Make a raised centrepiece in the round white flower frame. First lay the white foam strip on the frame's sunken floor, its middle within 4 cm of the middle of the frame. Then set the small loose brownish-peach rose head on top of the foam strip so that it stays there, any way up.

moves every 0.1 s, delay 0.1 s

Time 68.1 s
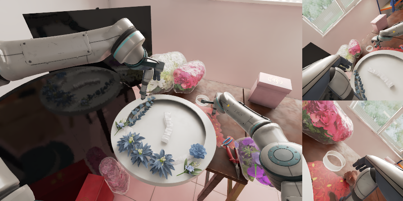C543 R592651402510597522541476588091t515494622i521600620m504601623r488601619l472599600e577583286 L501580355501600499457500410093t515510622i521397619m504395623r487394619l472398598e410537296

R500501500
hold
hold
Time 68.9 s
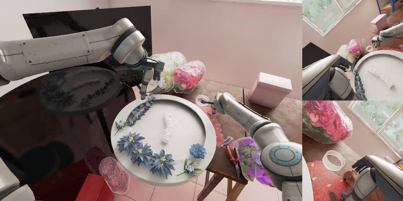C543 R592651401510597522541476588071t515505622i521594622m504588623r488588619l472590604e578582286 L501580355501600499457499410093t515510622i521397619m504395623r487394619l472398598e410537296

Rt500508500i500489501m500489500r500489500l501491502
R500502500t500506500i500486500m500495500r500495500l501493502
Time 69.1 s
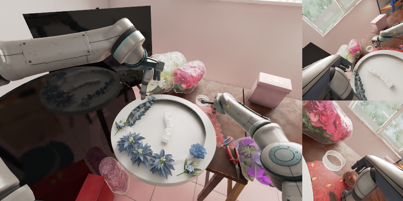C543 R592652401510597522541476588059t515510622i521587623m504581623r488581619l472585606e578583286 L501580355501600499457500410093t515510622i521397619m504395623r487394619l472398598e410537296

Rt500506500i500495500m500497500r500497500l500498501
R500501500t500506500i500495500
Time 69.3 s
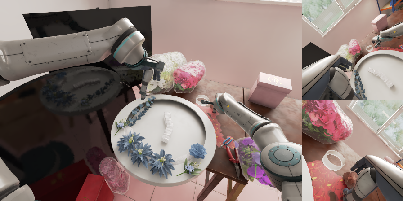C543 R593652401510597522541476588049t515514622i521580623m504577623r488577619l473580607e578583286 L501580355501600499457500410093t515510622i521397619m504395623r487394619l472398598e410537296

R500501501t500498500m500498500l500498500
R499502500t500502499i500494500m500497500
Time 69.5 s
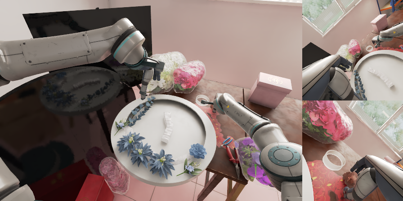C543 R593652401510597522541476588044t515517622i521578623m504576623r488576619l472580607e577583286 L501580355501600499457500410093t515510622i521397619m504395623r487394619l472398598e410537296

Rt500502500i500498500m500499500
R500501500t500503499i500498500m500499500r500494500l500494501
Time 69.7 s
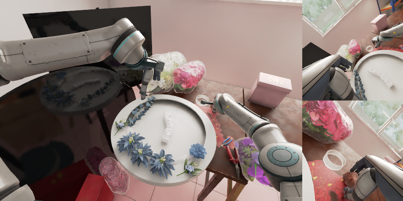C543 R592652401510597522541476588043t515517622i521575623m504575623r488576619l473578607e577583286 L501580355501600499457500410093t515510622i521397619m504395623r487394619l472398598e410537296

R501502500t500508499i500496500m500497500r500493500l500493501
Rt500501500i500501500m500501500r500501500l501498500
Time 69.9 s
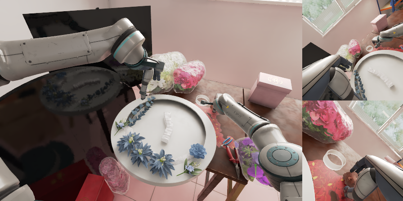C543 R592653401510597522541476588041t515519622i521575623m504575623r488574619l472576607e577584286 L501580355501600499457500410093t515510622i521397619m504395623r487394619l472398598e410537296

Rl500503500
Rl500504500
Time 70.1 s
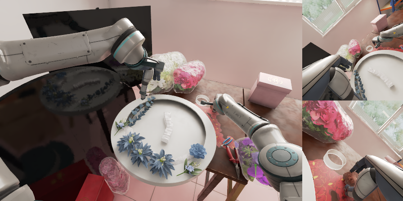C543 R592653401510597522541476588038t515522622i521575623m504575623r488574619l473575607e577584286 L501580355501600499457500410093t515510622i521397619m504395623r487394619l472398598e410537296

hold
Rt499497501l500501500
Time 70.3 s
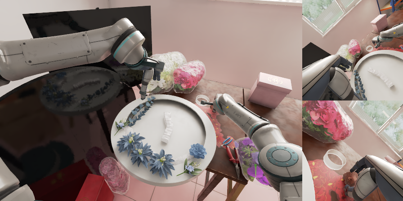C543 R592653401510597522541476588039t515521622i521576623m504575623r488576619l472577607e577584286 L501580355501600499457500410093t515510622i521397619m504395623r487394619l472398598e410537296

Rl500501500
Rt499505500i500494500m500494500r500494500l500494500
R500500501500499499500t500501500i500495500m500499500l500495500
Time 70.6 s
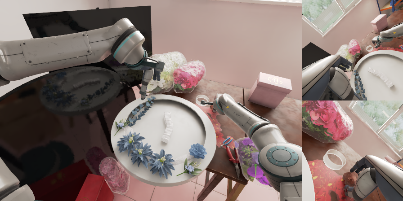C543 R592653401510597522541476588038t515522622i521575623m504575623r488575619l472576607e577584286 L501580355501600499457500410093t515510622i521397619m504395623r487394619l472398598e410537296

Rt500505499i500497500m500499500r500494500l500495500
R500499501t501505499i500498500m500499500r500495500l500497500
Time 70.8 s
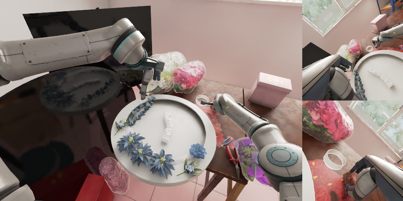C543 R593653401511597522540475588034t515523622i521571623m504573623r488571619l472572607e577584286 L501580355501600499457500410093t515510622i521397619m504395623r487394619l472398598e410537296

hold
R500499500t500503501i500495500m500495500r500495500l500495500
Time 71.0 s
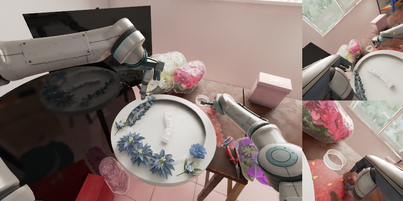C543 R593653401511597522540475588030t515526621i521571623m504573623r488568619l472571607e577584286 L501580355501600499457499410093t515510622i521397619m504395623r487394619l472398598e410537296

Rt499502501i500494500m500495500
R500499500t499499500i500496500m500499500
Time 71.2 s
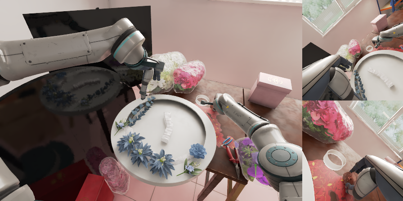C543 R592652402511597522540475588028t515527622i521569623m504571623r488566619l472568608e577584286 L501580355501600499457500410093t515510622i521397619m504395623r487394619l472398598e410537296

R500496500t500504498i500498499
R501491500
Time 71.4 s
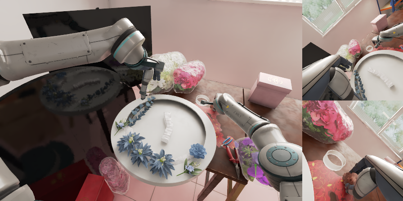C543 R592652402511597522540475588028t515526622i521567623m504570623r488564619l472566607e577584286 L501580355501600499457500410093t515510622i521397619m504395623r487394619l472398598e410537296

R501484500t501508498i500498499m500497499r500498500l500498500
R499478499t501506499
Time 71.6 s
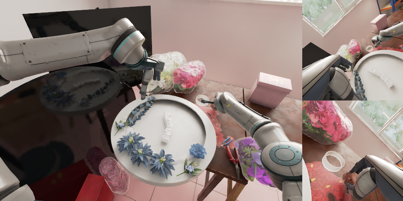C543 R593650402511597522540475588027t515528621i521568623m504571623r488564619l472566607e578582286 L501580355501600499457499410093t515510622i521397619m504395623r487394619l472398598e410537296

R496472497499499501500
R490469495499497501500i499497500
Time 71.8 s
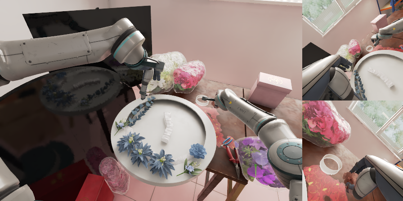C543 R592644401511597522540475588025t516528621i521567623m504570623r488563619l472565607e580578286 L501580355501600499457499410093t515510622i521397619m504395623r487394619l472398598e410537296

R479474490498495501500m500498500
R468481484497493501500
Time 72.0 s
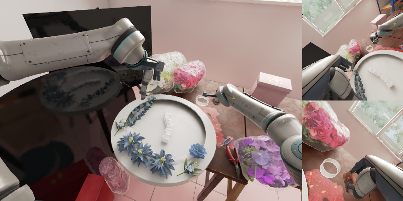C543 R588636399509597522537477590025t516528622i521567623m504570623r488563619l472564607e583569284 L501580355501600499457499410093t515510622i521397619m504395623r487394619l472398598e410537296

R460489480497492501500
R455496478497492501500
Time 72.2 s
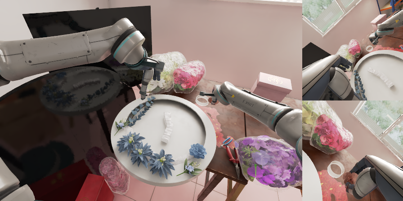C543 R581634396508598520533478592025t516528622i521567623m504569623r488563619l472564607e585566282 L501580355501600499457499410093t515510622i521397619m504395623r487394619l472398598e410537296

R453501478497492501500
R453501478497491501500
